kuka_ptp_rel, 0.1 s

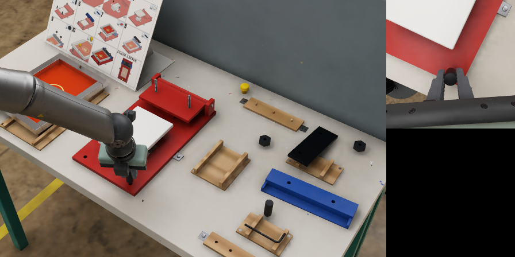R joints 55 31 42 116 -8 37 -73, 488 -108 55, 13 23 -96, 88 -47 0, 18. Torso joints 498. Base. Camera 293 -995 1121, 27 65 -71, 92 -38 0

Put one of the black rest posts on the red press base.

PTP_REL {A1 -0.21, A2 0.36, A3 -0.29, A4 0.12, A5 -0.26, A6 -0.45, A7 0.09}
GRIP(0.0)
